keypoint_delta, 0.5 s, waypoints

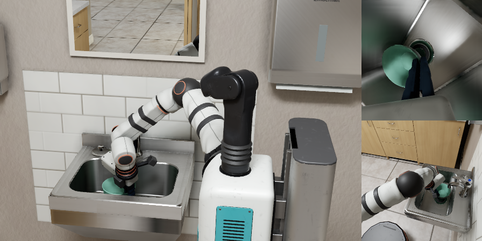R -150 904 1534, 4 91 42, 72 26 -64, 6. Camera 967, 1 39 92, 100 -1 0

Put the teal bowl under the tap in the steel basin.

R521514500516500498505498502
